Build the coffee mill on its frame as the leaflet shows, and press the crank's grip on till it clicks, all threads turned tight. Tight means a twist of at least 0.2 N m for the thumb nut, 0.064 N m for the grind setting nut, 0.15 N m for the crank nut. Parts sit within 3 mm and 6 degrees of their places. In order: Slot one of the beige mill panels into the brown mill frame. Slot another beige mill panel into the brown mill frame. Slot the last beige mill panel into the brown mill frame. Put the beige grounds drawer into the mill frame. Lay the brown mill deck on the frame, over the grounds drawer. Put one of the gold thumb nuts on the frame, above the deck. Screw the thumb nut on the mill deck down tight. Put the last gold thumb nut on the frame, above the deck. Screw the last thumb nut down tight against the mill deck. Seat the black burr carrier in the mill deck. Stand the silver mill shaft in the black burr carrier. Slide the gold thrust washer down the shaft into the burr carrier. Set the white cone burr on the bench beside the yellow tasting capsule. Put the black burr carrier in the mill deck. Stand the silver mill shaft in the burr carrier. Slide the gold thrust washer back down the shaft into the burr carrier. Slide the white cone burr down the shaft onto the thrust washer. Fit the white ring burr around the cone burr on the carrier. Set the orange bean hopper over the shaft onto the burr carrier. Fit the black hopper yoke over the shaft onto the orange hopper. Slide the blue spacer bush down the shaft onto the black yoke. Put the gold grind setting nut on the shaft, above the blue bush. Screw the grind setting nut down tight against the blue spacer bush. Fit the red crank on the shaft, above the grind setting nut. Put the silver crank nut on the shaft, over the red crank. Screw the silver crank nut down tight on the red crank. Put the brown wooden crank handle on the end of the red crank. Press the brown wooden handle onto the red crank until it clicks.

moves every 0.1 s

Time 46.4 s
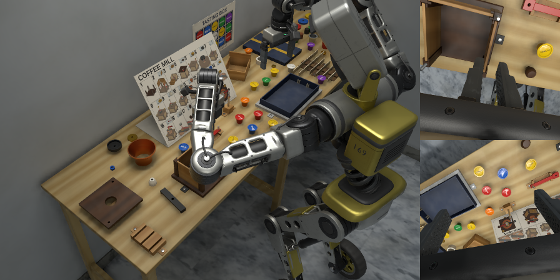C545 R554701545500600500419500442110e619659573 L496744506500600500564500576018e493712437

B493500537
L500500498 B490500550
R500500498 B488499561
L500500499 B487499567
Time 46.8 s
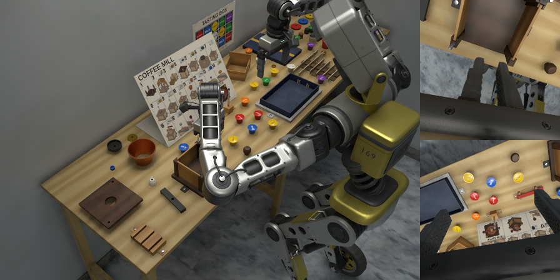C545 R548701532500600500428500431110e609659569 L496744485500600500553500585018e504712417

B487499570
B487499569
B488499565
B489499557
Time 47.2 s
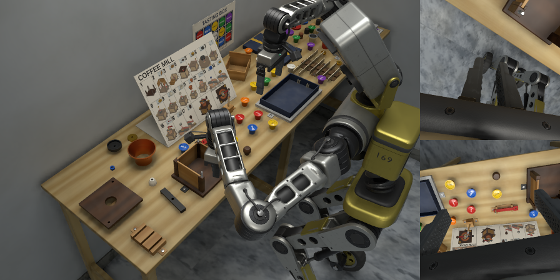C545 R544701513500600500444500417110e595659562 L503744456500600501534499594018e524712391

B492500546
B494500533
R499500501 B497500518
L500500501 B502500509
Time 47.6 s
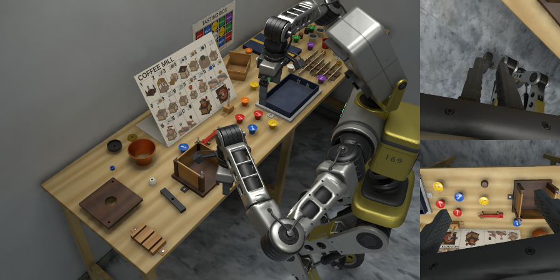C545 R543701503500600500453500412110e589659557 L509744442500600501524499597018e537712379

L500500502 B510500515
B519500532
L499501499 B528501549
B535502560
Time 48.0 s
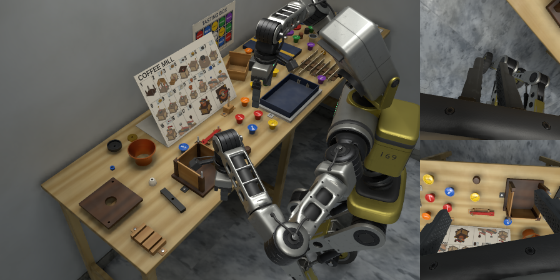C545 R534701499500600500461500408110e575659557 L506744435500600500515500599018e539712376

B538503565
B537502565
B533502559
B527501547
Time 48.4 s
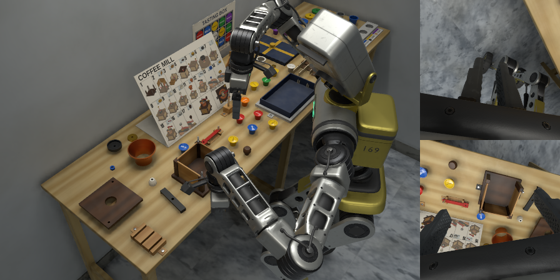C545 R517701488500600500479500402110e546659552 L501744419500600500496500600018e546712367

B519501532
B508500516
B497500511
R502499501 L501499501 B488500522
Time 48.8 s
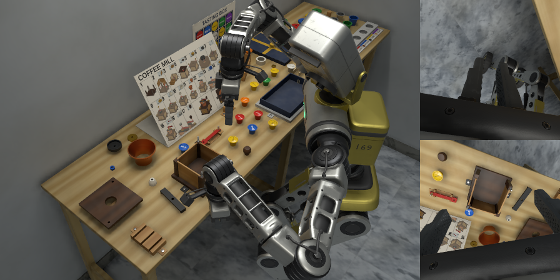C545 R512701483500600500486500401110e537659549 L501744413500600500489500599018e549712364

B480500541
R501500498 B475499554
L501499498 B474498557
B477498551
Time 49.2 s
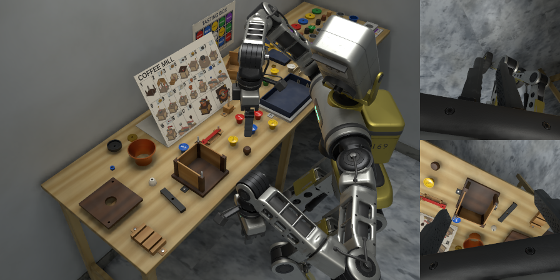C545 R524701469500600500501500400110e539659539 L523744399500600500474499597018e578712358

L500500501 B483499538
B491500520
hold
R498500501 L498501501
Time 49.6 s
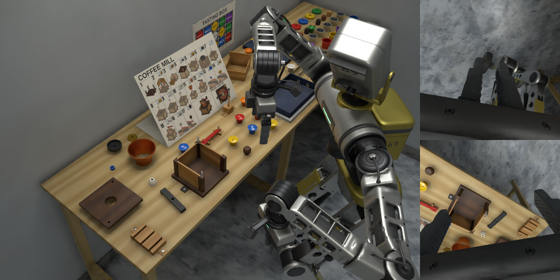C545 R531701463500600500508500400110e540659534 L535744394500600501467499594018e592712356

R499500501
hold
hold
hold
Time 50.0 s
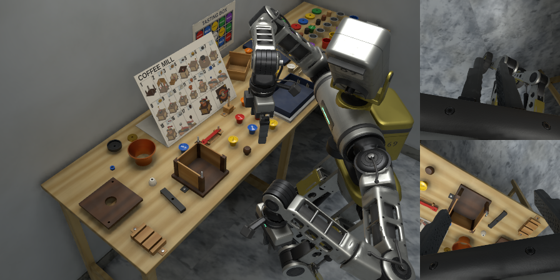C545 R530701464500600500508500400110e540659534 L534744394500600500468500595018e591712356

R497503509500503500460
R493506520500506500460
R489509534500510500460
R486512545500515500460
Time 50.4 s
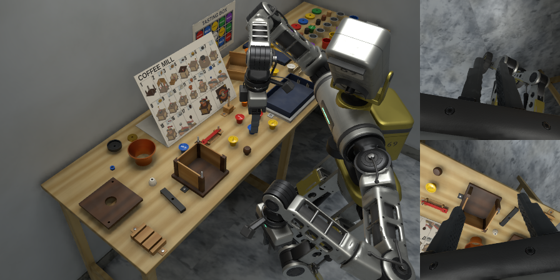C545 R527704475500600500496500400056e539660543 L534744394500600501468499595018e591712356

R486514552500519500460e502505550
R486515555500521500485e507505551
R488515555500523500500e510508550
R489515555500524500500e513511548
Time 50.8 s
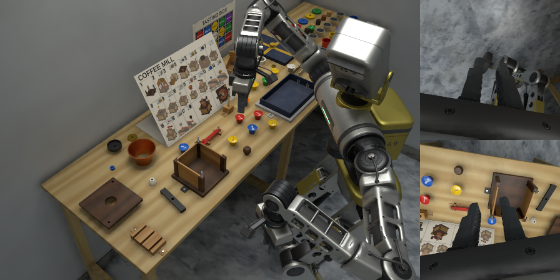C545 R521711499500600499464499407026e541663565 L534744394500600501468499595018e592712356

R491515556501526500500e516512546
R492515556501528500500e519514544
R493515556500529500500e521516542
R493515556500530500500e523518540
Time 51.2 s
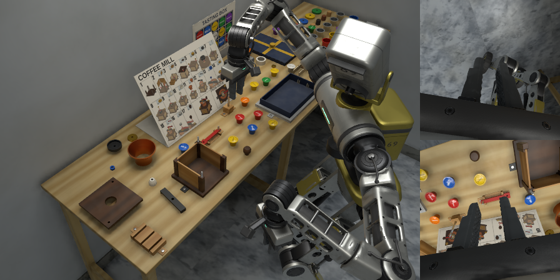C545 R518718523500600499428499431026e550670585 L534744394500600501468499595018e591712356

R494515556501532499500e525520537
R496515556501532499500e526523534
R497515556501533500500e527525532
R498515556501533501500e528527529
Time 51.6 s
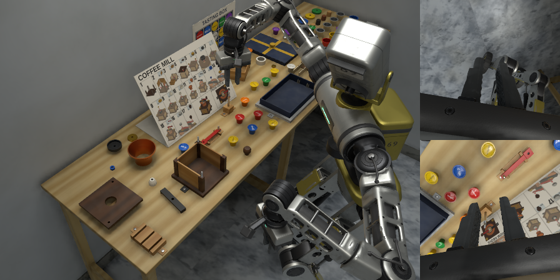C545 R517725548500600500403500474026e562680601 L534744394500600501468499595018e591712356

R498516556500533500500e528528525
R499515556500534500500
R500515556501535500500
R501515556501534500500
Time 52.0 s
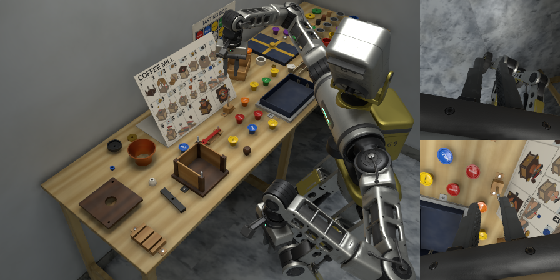C545 R517731573500600500403500525026e574693610 L534744394500600501468499595018e591712356

R502515557501534500500
R503515557501534500500
R504515557501533500500
R505515556500532500500
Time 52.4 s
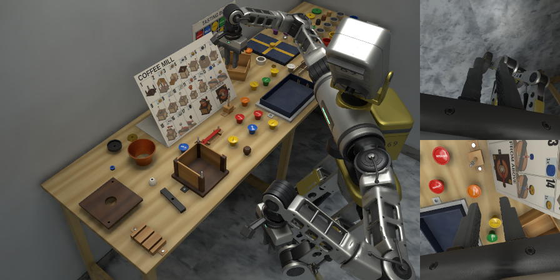C545 R520738597500600499428501569026e585706614 L534744394500600501468499595018e592712356

R506515556500531500500
R506515557501531500500
R507515557501530500500
R508515556501528500500
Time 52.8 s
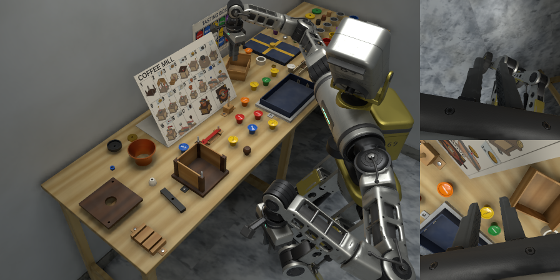C545 R523746622500600499467501594026e591712615 L534744394500600500468499595018e592712356

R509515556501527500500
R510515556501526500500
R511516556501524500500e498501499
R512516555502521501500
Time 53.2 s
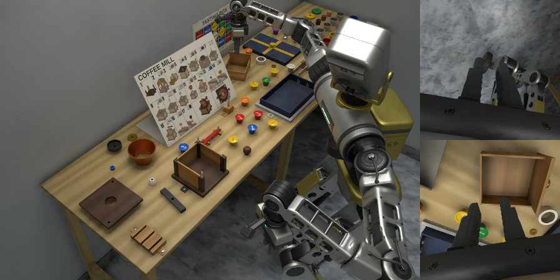C545 R529753646500600499505501600026e592714615 L534744394500600500468500595018e591712356

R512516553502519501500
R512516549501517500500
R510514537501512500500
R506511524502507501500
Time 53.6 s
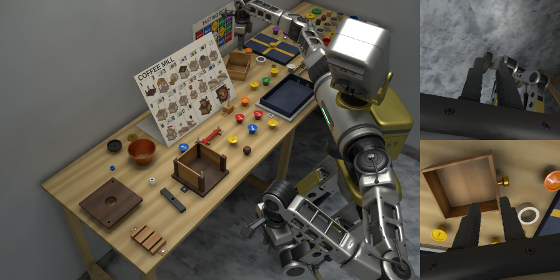C545 R535760664500600499527501596026e587710615 L534744394500600500468500595018e591713356

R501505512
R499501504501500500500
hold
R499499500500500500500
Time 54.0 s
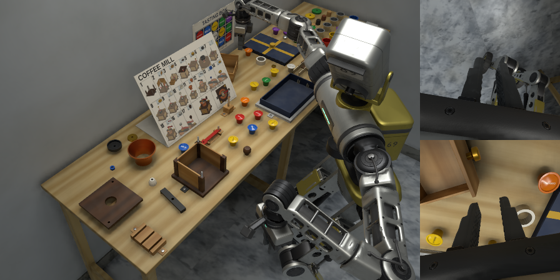C545 R535761666500600500528500596026e586709614 L534744394500600500468500595018e591713356

hold
hold
R499498491
R499496480
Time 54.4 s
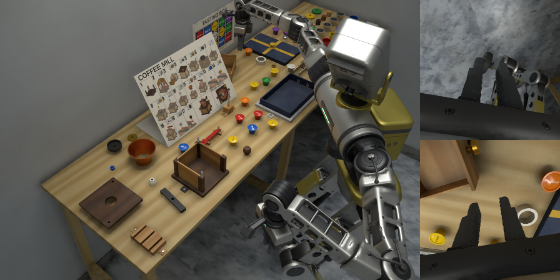C545 R535761663500600500528500596026e587710615 L534744394500600500468500595018e591713356

R499492467
R499489455
R499487448
R498487446
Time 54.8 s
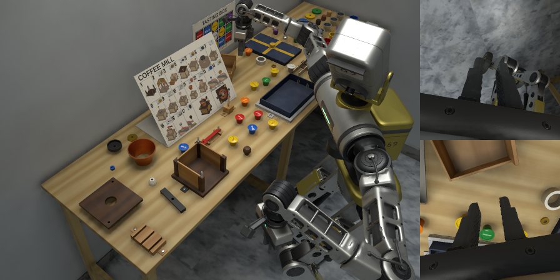C545 R534756643500600501529499596026e597717615 L534744394500600500468500595018e591713356

R498488445
R498488445e508498500
R498487444e506495500
R498488443
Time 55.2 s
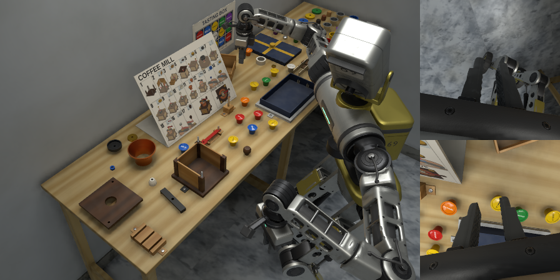C545 R533750619499600501529499596026e601717614 L534744394500600500468500595018e591712356

R498488444
R498489444
R498489443
R498490444
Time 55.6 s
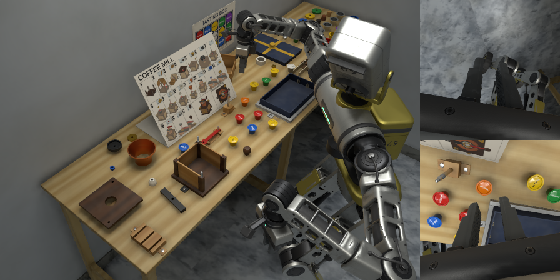C545 R532745595500600501529499596026e598714615 L534744394500600500468500595018e592712356

R497492446
R498495451
R499500462
R499504475
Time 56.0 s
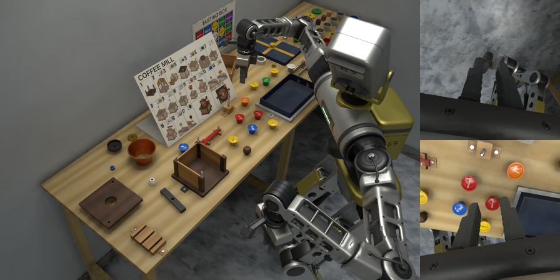C545 R531744577500600501529499596026e589708615 L534744394500600500468500595018e592712356

R499504488
hold
R500500499
hold
B501500500
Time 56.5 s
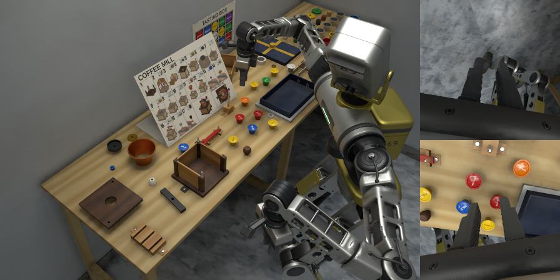C545 R530744575500600500529500596026e588708615 L534744394500600500468500595018e592712356

B510500500
B524500501
B535500502
B534500502
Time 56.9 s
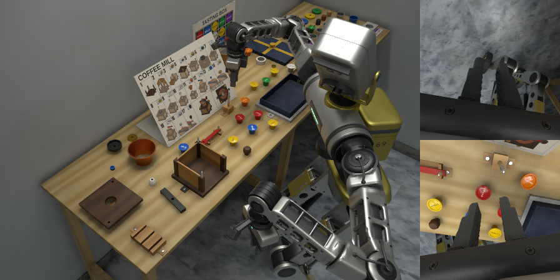C545 R519744574500600500528500596026e579708614 L523744393500600500467500594018e583712356

B522500502
hold
hold
hold
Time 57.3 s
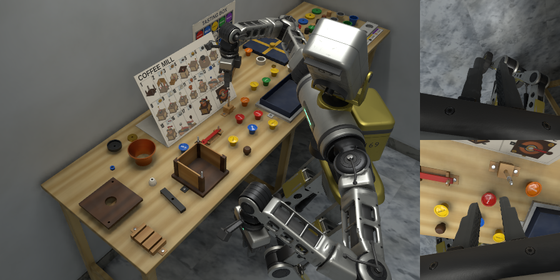C545 R515744573500600500528500596026e572708613 L520744392500600500467500594018e578712355

hold
hold
hold
R506501508500505500500
R512502517500512500500
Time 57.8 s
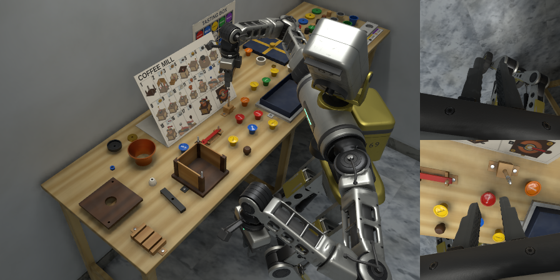C545 R516744574500600500531500595026e574708613 L520744392500600500467500594018e578712355

R517503528500521500500
R520505536500528500500
R520505538500533500500
R517505537500535500500e534504497
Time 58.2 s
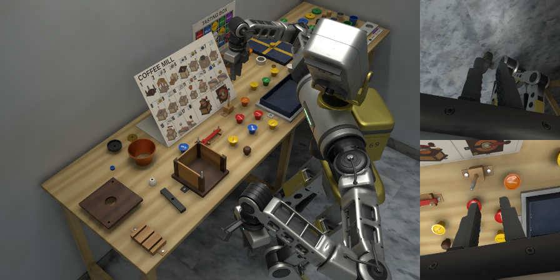C545 R525746589500600500565500576026e588716613 L520744392500600500467500594018e578712355

R513505535500535500500e530493497
R511504534501534499500e523487497
R509504533501534499500e519485497
R507504532500535500500e517483497
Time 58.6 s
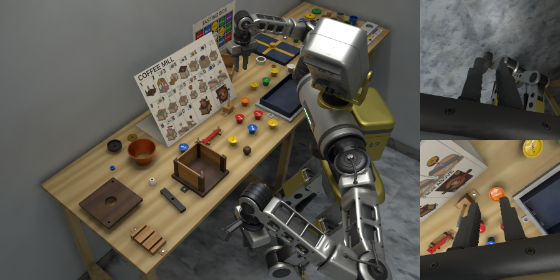C545 R530748604500600500595500532026e599711611 L520744392500600500467500594018e578711355

R505504531500535501500e511488498
R503504531501534500500e506494499
R502504531500534500500e502499499
R501504531500535500500
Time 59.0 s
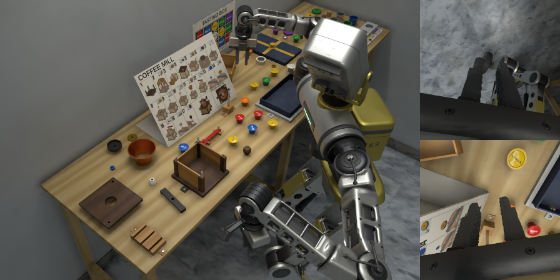C545 R532750617500600499598500480026e603708611 L520744392500600500467500594018e578712355

R500505531501535500500
R498505531501534500500
R496505531500534500500e490501503
R494505531500535500500e488502503
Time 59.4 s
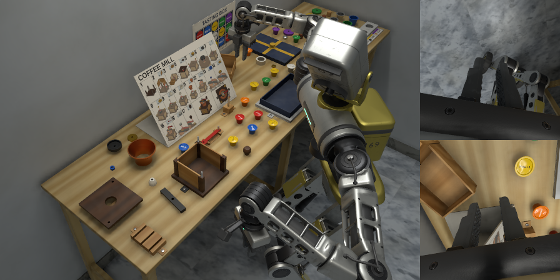C545 R532752631500600500574500433026e600707611 L520744392500600500467500594018e578712355

R492505532501535500500e484501504
R491506533501535500500
R488507534500535500500
R485508536500534500500
